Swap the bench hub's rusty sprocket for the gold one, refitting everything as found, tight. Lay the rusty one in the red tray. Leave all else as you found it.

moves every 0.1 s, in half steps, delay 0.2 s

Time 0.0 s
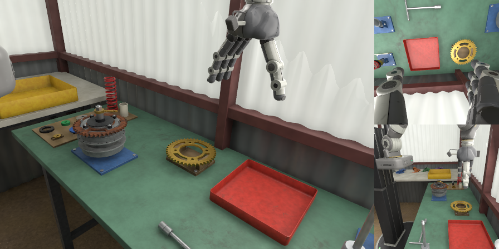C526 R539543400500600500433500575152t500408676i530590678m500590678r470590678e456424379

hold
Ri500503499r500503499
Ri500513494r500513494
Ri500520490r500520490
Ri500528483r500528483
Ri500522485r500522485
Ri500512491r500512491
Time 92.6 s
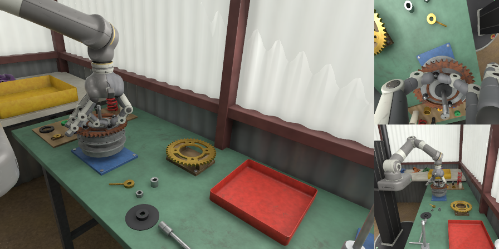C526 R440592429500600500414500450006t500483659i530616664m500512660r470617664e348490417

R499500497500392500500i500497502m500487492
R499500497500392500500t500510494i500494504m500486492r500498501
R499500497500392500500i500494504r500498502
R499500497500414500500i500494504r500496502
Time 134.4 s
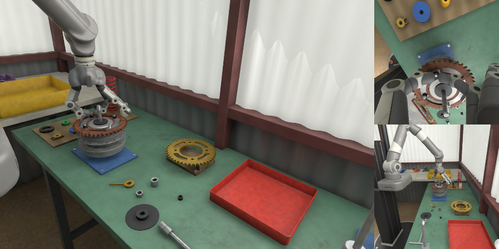C526 R420592448500600500585500553007t500483658i530618663m500513660r470621660e377455390

R499500502500394500500i500501499r500499500
R499500502500392500500t500506497m500491496r500501499
R497500501499392502500t500506496i500502498m500490495r500502499e523496492
R497500501499400502500
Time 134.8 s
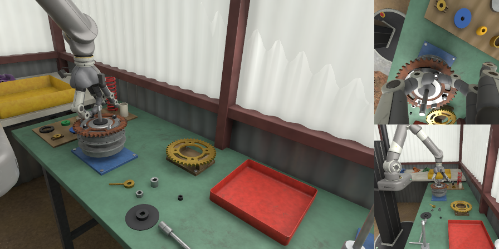C526 R420592448500600500518500598006t500483658i530611668m500513660r470611668e384453388

R499500502500440500500t500508496i500502499m500489494r500501499
R500500500500480500500
Rt500509495i500502498m500488493r500497502
Ri500499500m500487493r500495503
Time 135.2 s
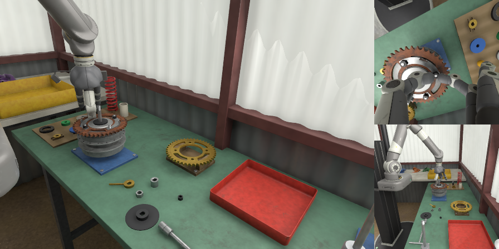C526 R419592448500600500460500592006t500483658i530610669m500513660r470612667e388452386

Rt500507496m500490494
Rt500502499i500501500m500496499r500501500
R499500502502504501500t500499500m500501500r500504498
R499500502502510501500t500498500m500502500
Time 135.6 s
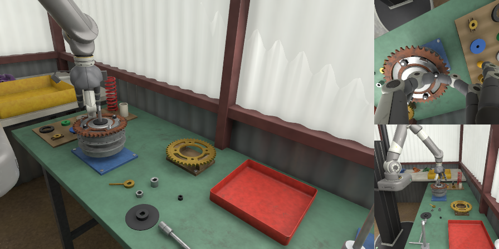C526 R419592448500600500460500592006t500483658i530610668m500513660r470608670e389452386

R500502500500520500500t500497500m500504500
R500502500498556499500
R500500500500592500500t500498500r500501499
R501500498500604500500i500504497r500505496e470504509
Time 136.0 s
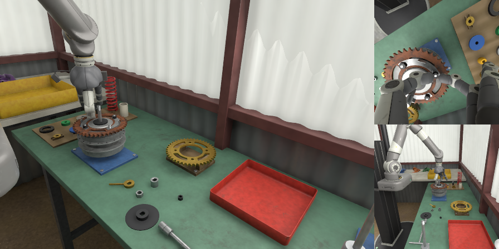C526 R419592448500600500473500596011t500481659i530611668m500515660r470611668e388452386

R503500499500608500500t500500499i500506496m500501500
R502500501500608500500t500501500i500508493r500510492
R501500498500608500500t500501500i500507494r500508494
R502500496500608500500i500508493e461512512
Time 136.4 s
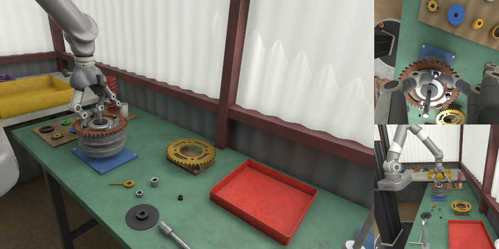C526 R420592448500600500551500586013t500480658i530616665m500517660r470612668e383453388

R501500498500608500500i500509492r500505496
R501500498500608500500r500505496
R501500498501598498500i500505496r500505495
R499500497500560500500i500505496r500505495
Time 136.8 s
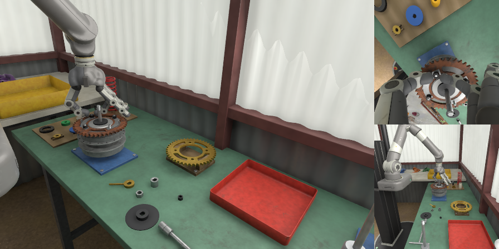C526 R420592448499600500598500519013t500481658i530619662m500517660r470619662e375456391

R498500499500520500500i500505496r500505496
R502500501i500502498
hold
Rt500504500m500496500
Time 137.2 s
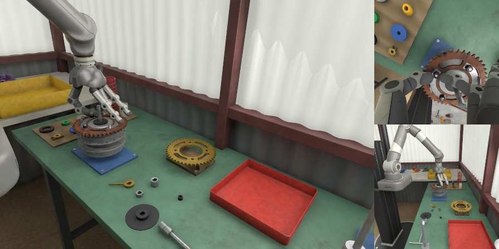C526 R420592447500600500598500481013t500481658i530624658m500517660r470622659e369458392

Rt500505500m500495500
R500500500500498500500t500505500m500495500
R500500500500492500500t500499500m500495500
R502500501500478500500t500501498m500496498r500499501
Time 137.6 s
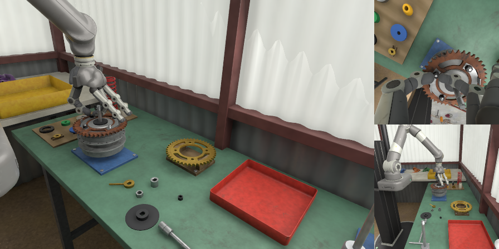C526 R420592447500600500598500482007t500483658i530624657m500514660r470625657e369458393

R500502500500444500500t500503497i500495504m500493496r500495505
R500502500500410500500i500494505m500496497r500494505
R500500500500394500500i500493506m500495497e537488489
R499500502500392500500t500504498i500492506r500497502
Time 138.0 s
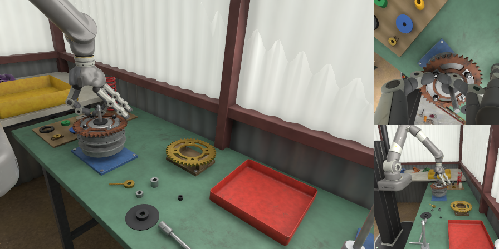C526 R420592448500600500599500513007t500483658i530622659m500513660r470623659e372457391

R499500502500392500500t500505497i500493505m500493496r500499500
R499500502500392500500t500506497i500494504m500492496r500501499
R500500500500392500500i500493504r500502498
R500500500500392500500t500507497i500493504m500491495r500503498
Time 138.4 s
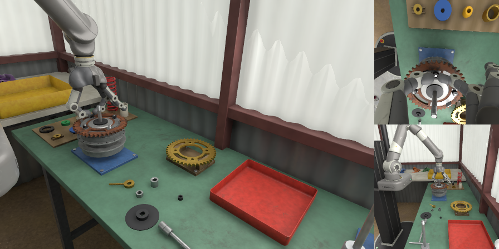C526 R420592448500600500565500576007t500483658i530614665m500513660r470613667e381454389

R500500500500392500500i500494504m500490495r500502498e522496494
R500500500500400500500t500508496i500495503m500489494r500502498
R499500502499440502500i500495503r500499500
R499500502499480502500i500495503m500488493r500494504
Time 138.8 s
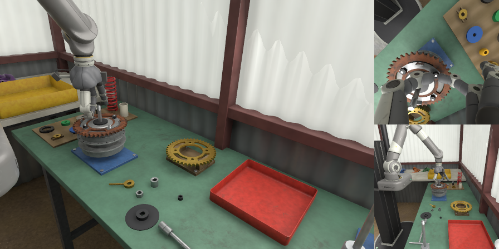C526 R419592448500600500477500597006t500483658i530606670m500513660r470612667e387452386

Rt500509495i500495503m500487493r500492505
Ri500495502m500486492r500492505
Rt500507496i500497501m500489494r500496502
Rt500502499i500501499m500496498r500502499
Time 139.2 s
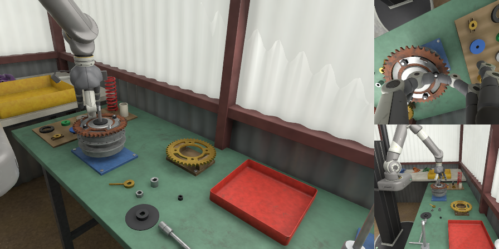C526 R419592448500600500459500591006t500483658i530600674m500513660r470606671e389452386

R500500500500504500500t500499500i500504498m500501500r500505497
R500500500500510500500t500498500m500502500
R500502500500522500500t500497500m500504500
R500500500500556500500i500505498m500504500r500504497
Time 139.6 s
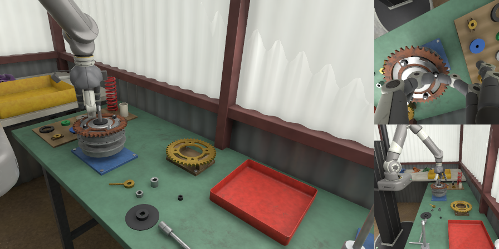C526 R419592448500600500461500592007t500482658i530600673m500513660r470607670e389452386

R502500501500592500500t500499500i500511494r500509494
R502500501500606500500i500514491r500511492e469506511
R503500499500608500500i500515490r500510492
R501500498500608500500i500512491r500507494
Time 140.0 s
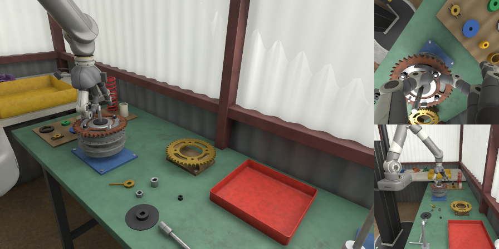C526 R420592448500600500512500599013t500480658i530609669m500517660r470614666e387452387

R501500498500608500500i500508493r500505495
R501500498500608500500i500504496r500504497e461512512
R501500498500608500500i500503497
R499500497498608499500
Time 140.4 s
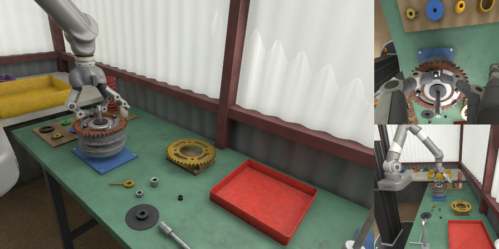C526 R420592448500600500582500558013t500480658i530622659m500517660r470623658e380454389

R501500498500600500500
R500500500501560498500
hold
R500500500500502500500
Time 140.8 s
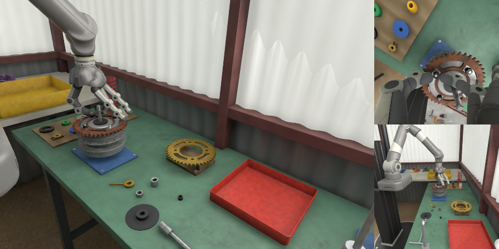C526 R420592447500600500599500484013t500480658i530624657m500517660r470625657e371457392

hold
R501500498500498500500t500505500m500496500
Rm500495500
R500500500500498500500t500505500m500495500
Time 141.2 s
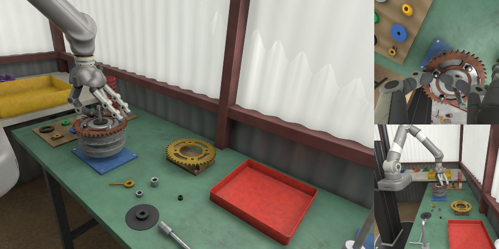C526 R420592448500600500598500481013t500480658i530624657m500517660r470625657e369458392

R502500501500492500500t500500499m500495500
R502502501500478500500t500501498m500497498
R502502501500444500500t500505496i500496504m500492495r500497503
R500502500500410500500i500493506m500492495r500493506
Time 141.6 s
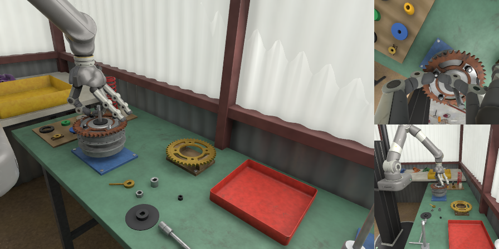C526 R420592447500600500599500484007t500483659i530624657m500513661r470625657e370457392

R499500502500394500500t500506497i500493506r500492507e535488488
R499500502500392500500t500507497i500492506m500490495r500493506
R500500500500392500500t500508496i500492506m500490494r500494504
R500500500499392502500i500492506m500489494r500495503
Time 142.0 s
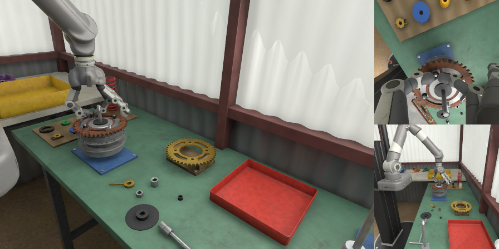C526 R420592448500600500590500544006t500483658i530619662m500513660r470619662e377455390

R500500500500392500500i500492505m500488493r500496503
R500500500500392500500i500492505m500487493r500492505
R500500500500394500500t500509495i500493504m500486492r500492505e521496496
R500500500500400500500t500510495i500492504r500494503
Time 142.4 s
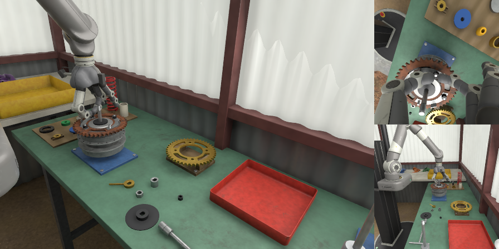C526 R420592448500600500517500599006t500483658i530608669m500513660r470612667e385453387

R500500500500440500500r500494503
R500500500499480502500i500494503r500493503
Ri500495503r500493504
R499502502500502500500m500485491r500493503
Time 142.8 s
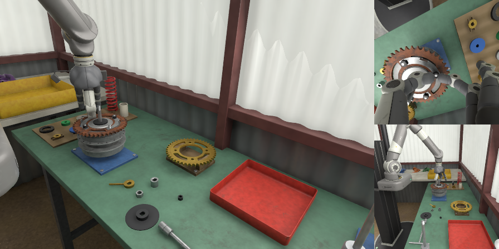C526 R419592448500600500460500592006t500483658i530600674m500513660r470603672e389452386

hold
hold
Rt500507496m500489494
R500500500500502500500t500502499m500496498r500501500
Rt500499500m500501500
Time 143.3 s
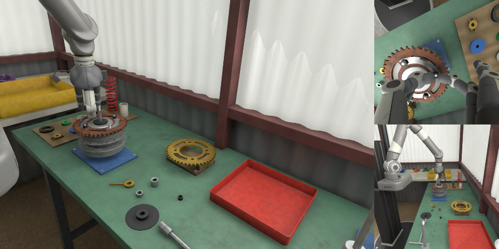C526 R419592448500600500460500592006t500483658i530595676m500513660r470594676e389452386

R500502500500508500500t500498500m500502500
R502502501500542500500t500496500m500504500
R502500501500578500500
R500500500500594500500t500498500i500502499m500503500r500502499
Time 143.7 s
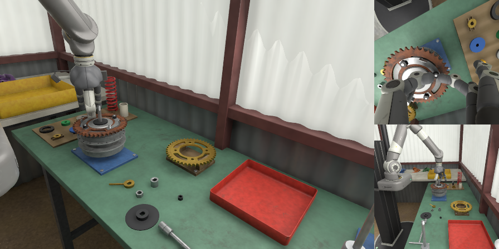C526 R419592448500600500467500594008t500482658i530595676m500514660r470596676e389452386

R500500500500596500500t500500499i500515491r500515492e471506508
R503500499500596500500i500517490r500519489
R503500499500588500500t500501500i500516490r500521486
R501500498500552500500t500501500i500515490r500515489
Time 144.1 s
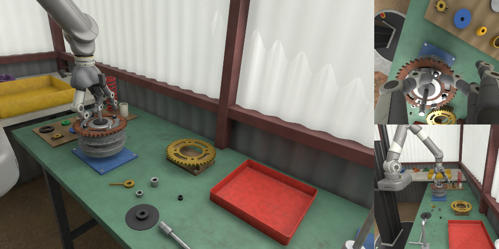C526 R420592448500600500537500593014t500480658i530603672m500517660r470604672e384453388

R500500500500516500500i500512491r500510492
Ri500509493r500506495
hold
Rt500504500m500495500r500502498
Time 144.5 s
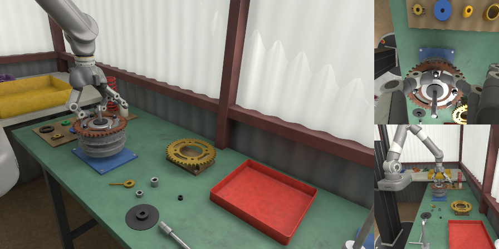C526 R420592448500600500565500576013t500481658i530621660m500517660r470622659e381454389

Rt500505500
Ri500502498m500495500
Rt500499500m500495500
R500500500500492500500t500501498i500501499m500497498r500500501
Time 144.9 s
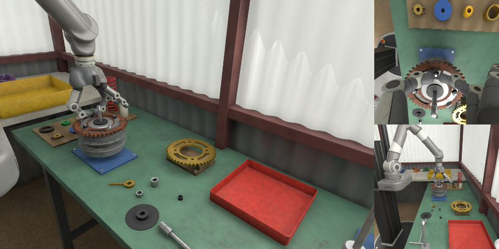C526 R420592448500600500565500576008t500482658i530623658m500514660r470624657e381454389

R500500500500458500500t500505497i500498501m500492495r500495504
R498500499500422500500t500503498i500497503m500496497r500493506
R498500499500408500500t500503498i500497502m500495497
R498500499500404500500t500504498i500499501e518496492
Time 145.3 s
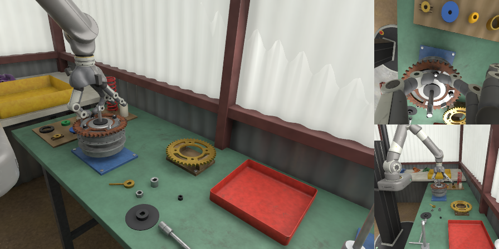C526 R420592448500600500546500589006t500483658i530620661m500513660r470621660e383453388

R498500499500404500500t500505498i500498501m500493497r500502499
R500500500500412500500t500506497i500495504m500492496r500502499
R500500500500448500500
R500500500500482500500t500506497i500494504m500490495r500499501
